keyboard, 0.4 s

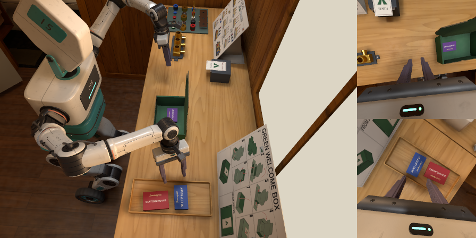R 5 934 385, 9 96 -25, -93 0 -36, 71. L -29 846 971, 17 98 -9, -4 -9 -100, 30. Base. Camera 1029, 2 81 58, 100 -2 0

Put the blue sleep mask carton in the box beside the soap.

R> d25 f18 s45 e15
